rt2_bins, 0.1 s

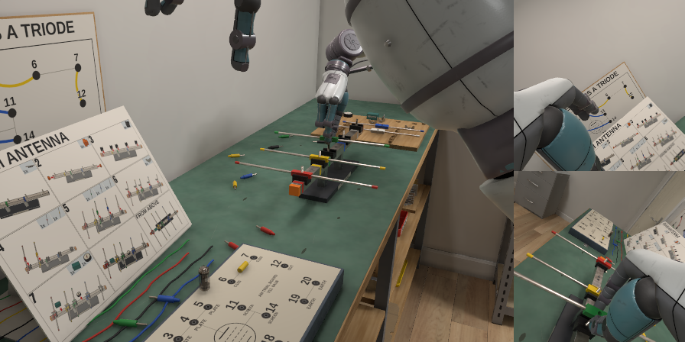R 643 -59 143, 0 13 -99, 3 99 13, 0, tips 21 44 153, 24 73 155, 9 56 79. L 625 548 452, 42 -7 -91, -89 16 -42, 119, tips 21 14 152, 30 -130 154, 6 -130 154. Base. Camera 286 1056 498, 42 -83 -37, -89 -45 0

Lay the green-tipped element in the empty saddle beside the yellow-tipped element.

0 128 128 126 128 128 127 255 128 128 128 128 128 128 128 128 128 128 128 128 128 128 128 0 128 128 128 128 128 128 128 128 128 128 128 128
